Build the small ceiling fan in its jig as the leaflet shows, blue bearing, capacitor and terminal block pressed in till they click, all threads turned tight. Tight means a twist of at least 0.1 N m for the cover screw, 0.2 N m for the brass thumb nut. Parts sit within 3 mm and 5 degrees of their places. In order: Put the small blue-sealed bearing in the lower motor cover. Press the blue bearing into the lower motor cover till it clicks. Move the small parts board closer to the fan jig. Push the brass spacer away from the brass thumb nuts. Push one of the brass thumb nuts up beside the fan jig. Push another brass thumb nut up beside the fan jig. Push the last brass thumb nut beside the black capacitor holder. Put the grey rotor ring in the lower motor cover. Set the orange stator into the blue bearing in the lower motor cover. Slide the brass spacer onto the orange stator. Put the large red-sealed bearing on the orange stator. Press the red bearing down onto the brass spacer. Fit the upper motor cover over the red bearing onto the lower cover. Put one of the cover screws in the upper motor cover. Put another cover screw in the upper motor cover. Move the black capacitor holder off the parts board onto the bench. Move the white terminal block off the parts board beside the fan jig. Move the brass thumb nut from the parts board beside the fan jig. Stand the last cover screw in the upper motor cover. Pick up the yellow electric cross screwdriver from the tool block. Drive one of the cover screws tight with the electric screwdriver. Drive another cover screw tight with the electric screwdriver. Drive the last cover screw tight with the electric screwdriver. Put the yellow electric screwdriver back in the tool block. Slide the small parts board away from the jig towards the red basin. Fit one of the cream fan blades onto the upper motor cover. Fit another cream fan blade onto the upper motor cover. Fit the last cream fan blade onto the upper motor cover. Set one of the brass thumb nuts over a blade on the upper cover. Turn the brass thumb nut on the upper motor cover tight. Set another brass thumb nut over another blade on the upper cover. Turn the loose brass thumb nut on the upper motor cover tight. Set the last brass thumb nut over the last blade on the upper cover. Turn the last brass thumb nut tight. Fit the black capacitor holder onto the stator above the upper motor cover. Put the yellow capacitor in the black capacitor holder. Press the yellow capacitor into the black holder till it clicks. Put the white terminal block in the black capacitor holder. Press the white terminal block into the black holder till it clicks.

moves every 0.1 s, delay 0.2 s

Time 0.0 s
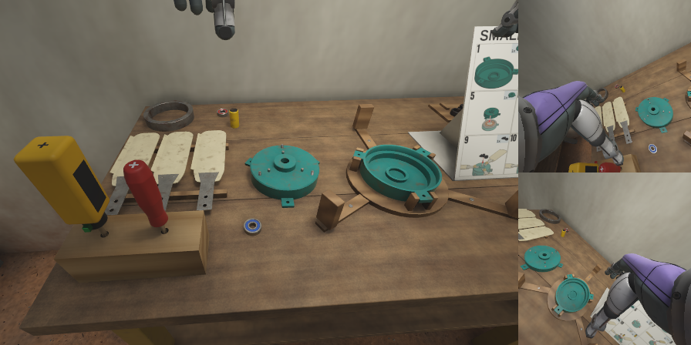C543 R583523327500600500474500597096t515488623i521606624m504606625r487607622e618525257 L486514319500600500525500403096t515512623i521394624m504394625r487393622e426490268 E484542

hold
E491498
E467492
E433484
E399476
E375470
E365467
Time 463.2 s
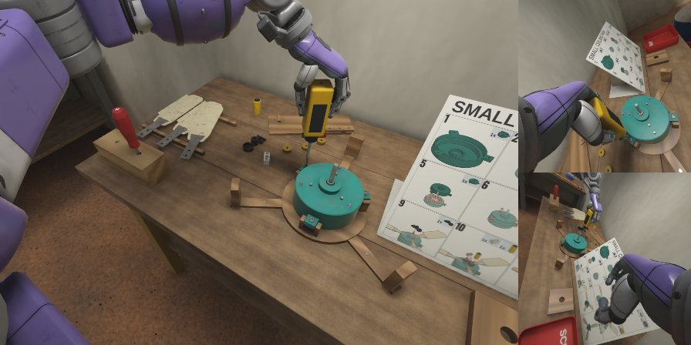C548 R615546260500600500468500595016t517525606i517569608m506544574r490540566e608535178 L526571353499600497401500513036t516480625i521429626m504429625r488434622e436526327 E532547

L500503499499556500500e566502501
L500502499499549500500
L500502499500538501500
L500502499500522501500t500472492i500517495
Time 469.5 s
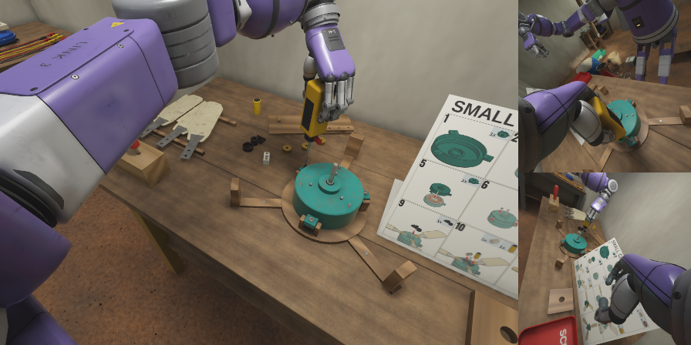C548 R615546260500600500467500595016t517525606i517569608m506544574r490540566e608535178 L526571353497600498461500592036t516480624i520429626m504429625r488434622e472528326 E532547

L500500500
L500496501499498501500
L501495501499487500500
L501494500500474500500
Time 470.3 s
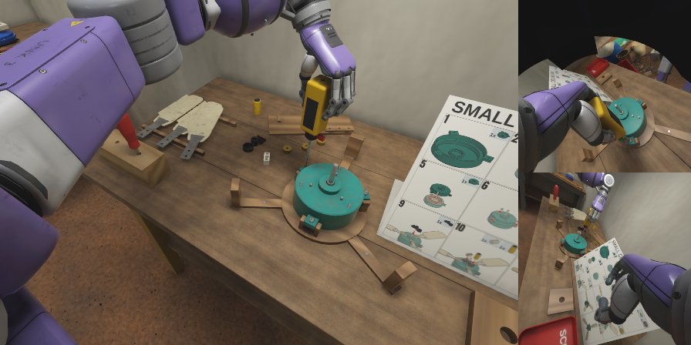C548 R615546260500600500467500595016t517525606i517569608m506544574r490540566e608535177 L526570353496600497426499567036t515480624i521429626m504429625r488434622e460528328 E532547

L501498500499446499500i500516496m500508498e455487492
L501498500500450498500
L501498500500452499500
L501498500500453499500t501474493i499515496r500504499
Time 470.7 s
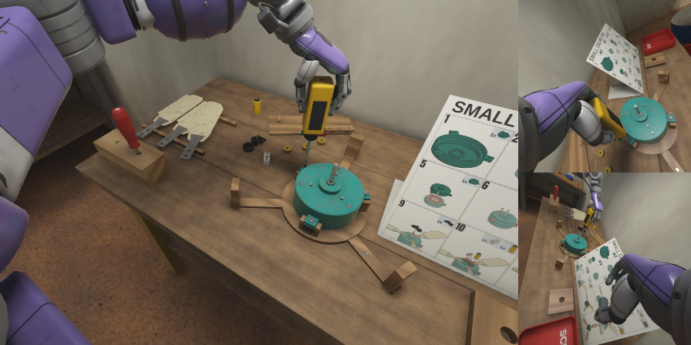C548 R615546260500600500467500595016t517525606i517569608m506544574r490540566e608535177 L526570353499600495400499497037t514480625i522429626m504429626r488433622e438526327 E532547

L501498500500453499500t502474493
L500499500500452500500e507494501
L500498501500452500500t502473493
L501498501500449500500t502472493i499516496
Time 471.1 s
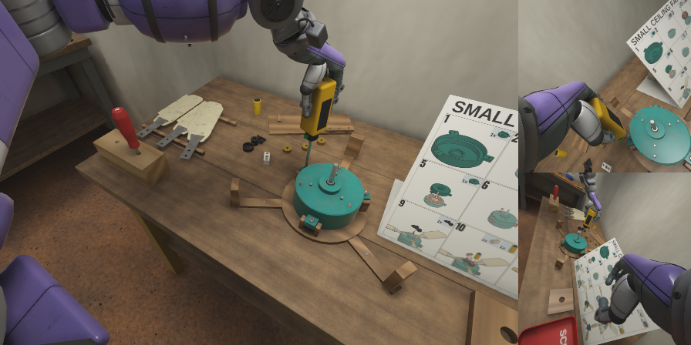C548 R615546260500600500467500595016t517525606i517569608m506544574r490540566e608535178 L526570353503600496424500435037t514480624i521429626m504429626r488433622e432520325 E532547

L501498501500445500500e539486504
L500499500500444500500
L499498501500446501500e549487500
L499498500500453501500t502474493i499516496
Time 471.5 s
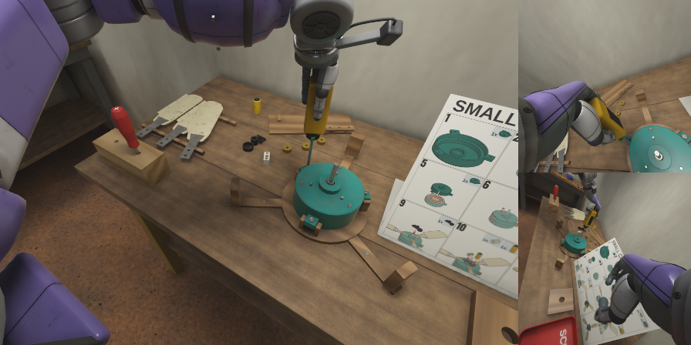C548 R615545260500600500468500595016t517525606i517569608m506544574r490540566e608534178 L526569354506600498488499401036t515480625i521429626m504429626r488433622e442516326 E532547

L500499500500464501500
L500500499500478501500
hold
hold
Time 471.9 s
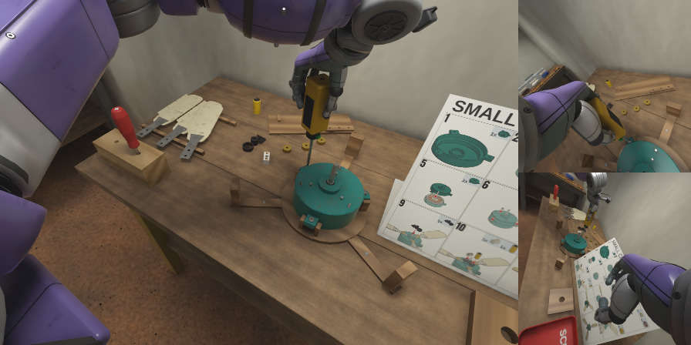C548 R615545260500600500467500595016t517525606i517569608m506544574r490540566e608535178 L526569354505600502546499411037t515480625i521429626m504429626r488434622e459514326 E532547

hold
hold
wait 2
L500502500499500501500
L500504501499501502500
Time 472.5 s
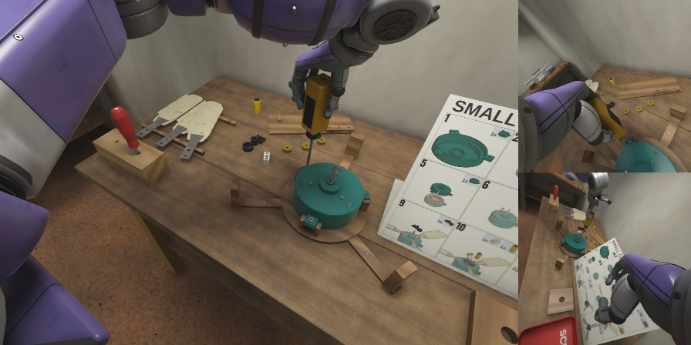C548 R615545260500600500467500595016t517525606i517569608m506544574r490540566e608535178 L526569354505600502549500413037t515480625i521429626m504429626r488434622e462514325 E532547

L500506501
L500505500500502501500e500500500
L500504500500513500500e489499501
L500503500500527500500e476500502
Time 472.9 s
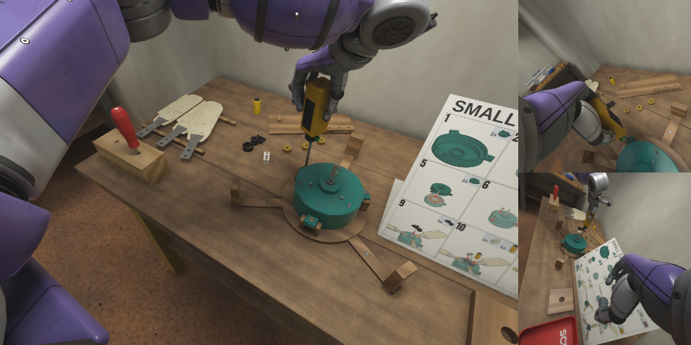C548 R615545260500600500467500595016t517525606i517569608m506544574r490540566e608535178 L526571354503600501548500412037t515480625i521429626m504429626r488434622e462515325 E532547

L499504500500540500500
L500504499499550500500e453503500
L500504499499556500500e450507498
L499504499500556500500t501472492m500509497e453510496
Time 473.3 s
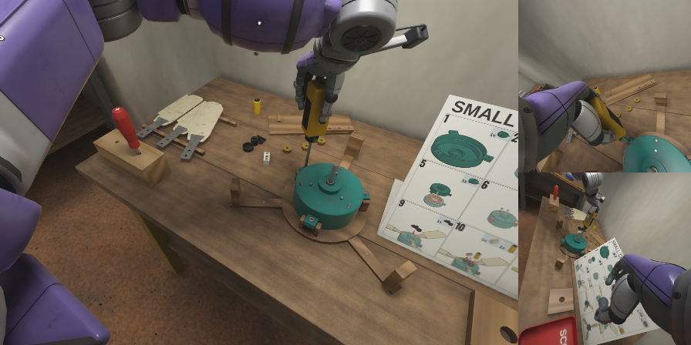C548 R615546260500600500467500595016t517525606i517569608m506544574r490540566e608535178 L527572354503600500508500400036t515480625i521429626m504429626r488434622e454515326 E532547

L499504498500554500500e463513496
L499504499499552500500e473512496
L499504499499549500500i500517495e484513498
L499504500500547499500e492515501
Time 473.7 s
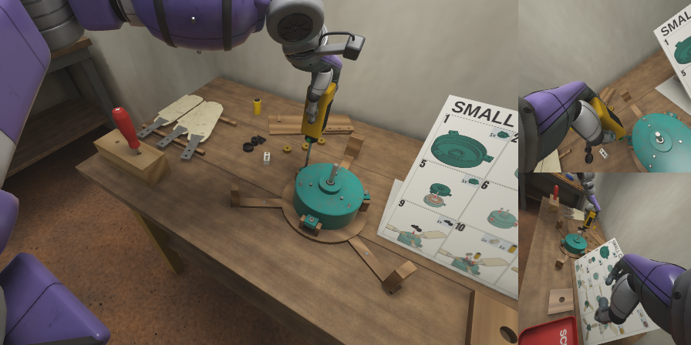C548 R615546260500600500468500595016t517525606i517569608m506544574r490540566e608535178 L527572354502600498435500424036t516480625i520429626m504429625r488434622e436518326 E532547

L499503500500546499500t501471492
L499503500499546500500t502468490i500517495e511521505
L499503499499547500500i500518495r501504499
L499503499499551500500t501469491
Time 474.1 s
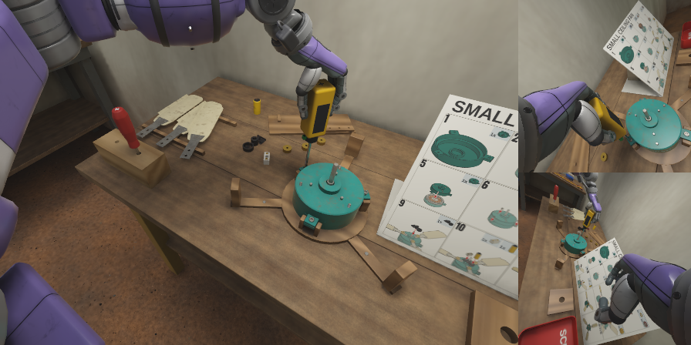C548 R615546260500600500467500595016t517525606i517569608m506544574r490540566e608535178 L526572353501600497402500479036t515481625i521429625m504429625r488434622e432523325 E532547

L499503499500554500500i499518495
L499503499500555500500r500503499
L499503499499555500500t501471492i499517496e563499500
L500502499499548500500
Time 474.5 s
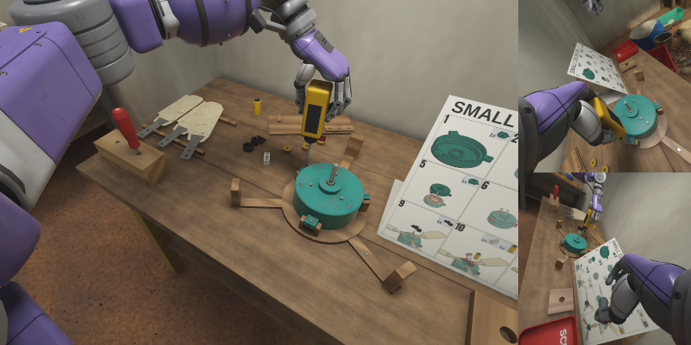C548 R615546260500600500468500595016t517525606i517569608m506544574r490540566e608535178 L526572353499600498413500550036t515480625i521429625m504429625r488434622e445530328 E532547

L500502500500538501500t501472492i499516496
L499502500500523501500t501473493m500508498
Lt501474493i499515496
L499502500500502500500
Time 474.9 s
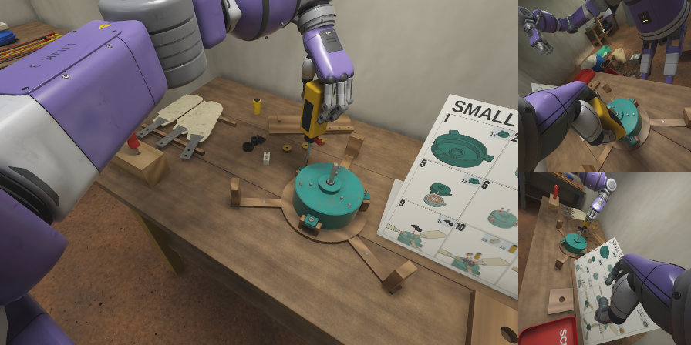C548 R615546260500600500468500595016t517525606i517569608m506544574r490540566e608535178 L525572353498600499459500591036t516480625i521429626m504429625r488434622e468529327 E532547

Lt500475494r501502499
hold
L500498500t500474493
L500494500500499501500
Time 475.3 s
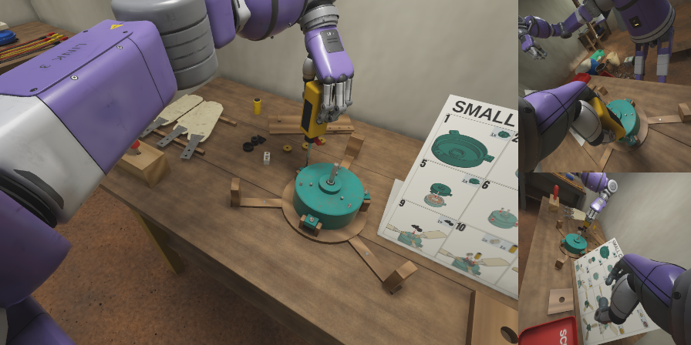C548 R615546260500600500467500595016t517525606i517569608m506544574r490540566e608535178 L525572353498600499462500593036t516480625i521429626m503429625r488434622e472529326 E532547

L500492500500488500500
L501493500500475500500e464497506
L500497500500460500500e446498507
L500498500500450500500
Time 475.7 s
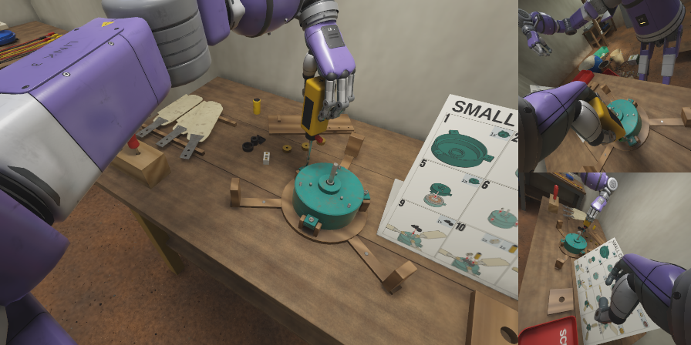C548 R615546260500600500467500595016t517525606i517569608m506544574r490540566e608535178 L525570353497600499452500588036t515481625i521429626m503429626r488434622e470528326 E532547

L500498499500445499500
L501498499500444499500e443494494
L501498500500446499500
L501498500500450499500e469483492
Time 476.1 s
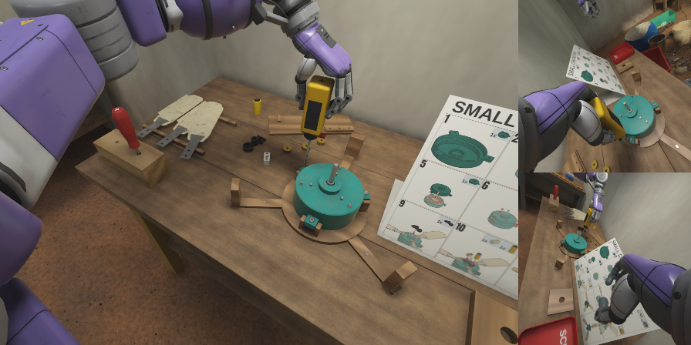C548 R615546260500600500467500595016t517525606i517569608m506544574r490540566e608535177 L526570353498600498407499536036t515481625i521429626m503429626r488434622e447528328 E532547

L501498500500451498500
L501498500500454498500
L501499500500453499500
L501498501500451500500
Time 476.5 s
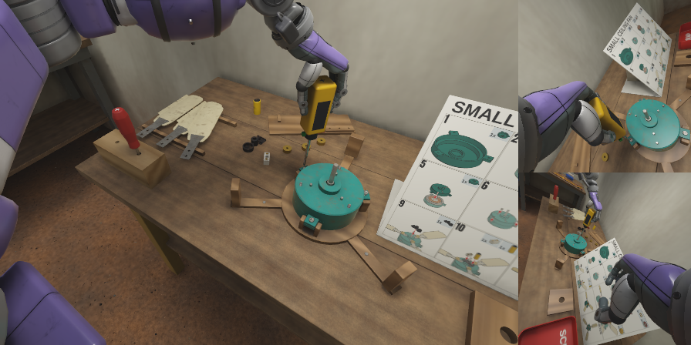C548 R615546260500600500467500595016t517525606i517569608m506544574r490540566e608535178 L526570353501600497406500466036t515481625i521429626m503429626r488434622e433522325 E532547

L501498501500449500500e521494504
L500499502500448500500
L500500501500446500500e540492505
L500498501501444500500
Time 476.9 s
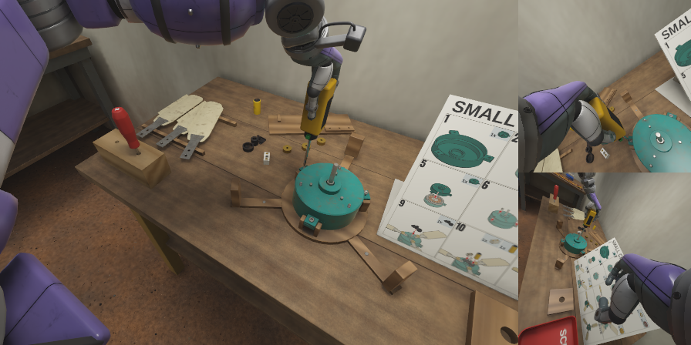C548 R615546260500600500467500595016t517525606i517569608m506544574r490540566e608535178 L526569353503600498450499414036t515481625i521429626m503429626r488434622e436517325 E532547

L500498501500445501500e551485499
L499500500500453501500
L499498500500462501500
L499499499500478501500
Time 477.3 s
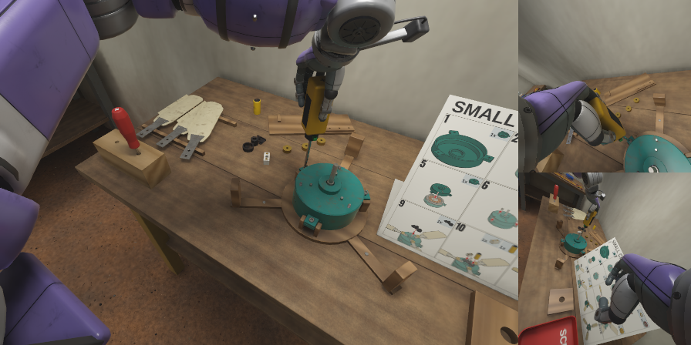C548 R615546260500600500467500595016t517525606i517569608m506544574r490540566e608535177 L526569354504600500524499403036t515481625i521429626m503429626r488434622e453514326 E532547

hold
hold
L500499500
hold
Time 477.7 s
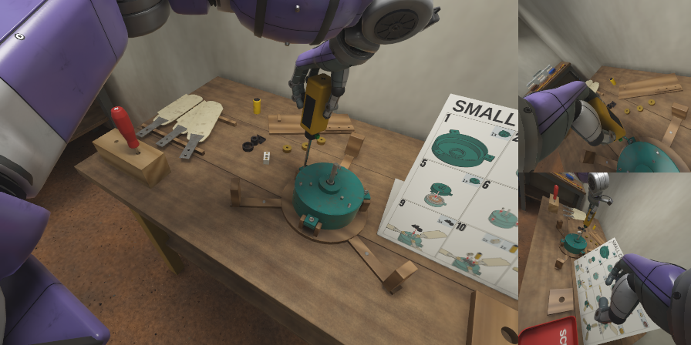C548 R615545260500600500467500595016t517525606i517569608m506544574r490540566e608535178 L526569354503600502549500413036t515481625i521429626m503429626r488434622e462513325 E532547

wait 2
L500501499500499499500
L500504499501499498500
L500506500
L499506500500502499500
